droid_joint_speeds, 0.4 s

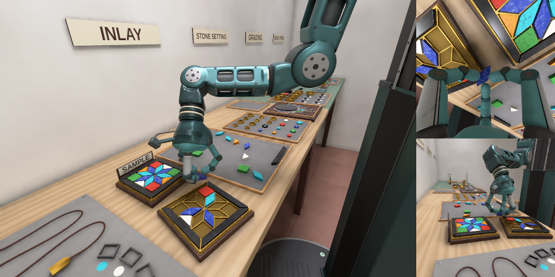R joints -10 4 87 38 -87 101, 384 120 44, -5 -3 -100, 0 -100 3, 19, tips 0 -21 137, 14 8 136, -14 8 135. Torso joints 811. Base. Camera 226 534 352, 27 -87 -41, -96 -27 -5

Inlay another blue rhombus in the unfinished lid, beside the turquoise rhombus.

[-0.30, 0.01, -0.07, 0.04, -0.25, -0.32, 0.98, 0.000, 0.000, 0.000, 0.000, 0.000, 0.000, -0.001, 0.000, 0.003, 0.000, 0.000, 0.000, 0.000]
